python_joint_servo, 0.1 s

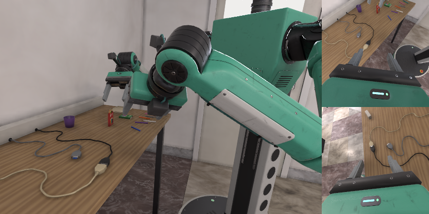R joints 29 48 -27 119 -113 68 0, 575 -205 999, 44 56 -70, 71 -69 -10, 74. L joints 44 31 -30 97 -89 89 -63, 602 123 1037, -5 -76 -65, -96 21 -17, 74. Torso joints 681. Camera 794 531 1169, -49 -83 -25, -87 49 6
right.servo_j([0.498, 0.845, -0.472, 2.079, -1.967, 1.191, -0.004])
right.gripper.move(0.074)
left.servo_j([0.771, 0.548, -0.518, 1.685, -1.546, 1.556, -1.095])
left.gripper.move(0.074)
torso.move(0.681)

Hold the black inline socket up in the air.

right.servo_j([0.610, 0.731, -0.611, 1.989, -2.056, 1.291, -0.013])
right.gripper.move(0.066)
left.servo_j([0.854, 0.453, -0.604, 1.505, -1.551, 1.618, -1.200])
left.gripper.move(0.066)
